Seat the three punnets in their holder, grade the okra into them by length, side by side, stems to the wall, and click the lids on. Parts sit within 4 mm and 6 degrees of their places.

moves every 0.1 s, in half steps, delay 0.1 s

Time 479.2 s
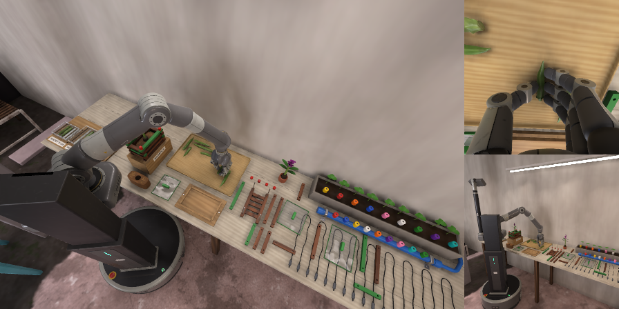C554 R502776421500600500590500457010t500481677i530513679m500514679r470516679e439636393

hold
hold
R500482500e498488490
R498460502
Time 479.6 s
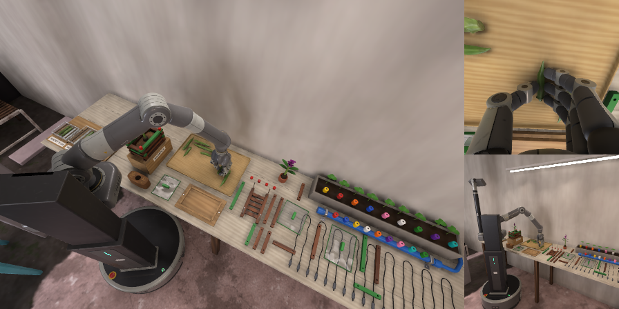C554 R502776421500600500590500457009t500483676i530512678m500515678r470516678e439635393

R490436512500494500500
R474424530500486500500
R450444558500472500500
R428472582500458502500
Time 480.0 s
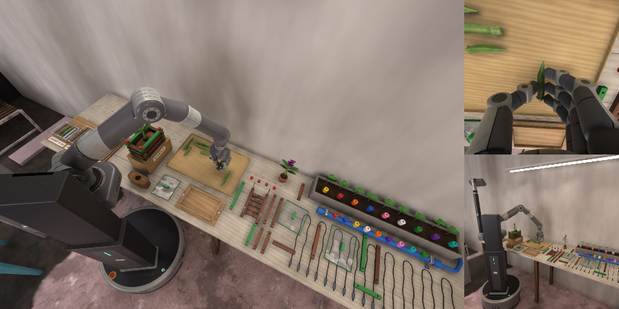C554 R499764424501600500592500462009t500483676i530512678m500515678r470516678e435627392

R418492596498452502500
R416496598498452500500
R414498594500452500500
R416496594500452502500
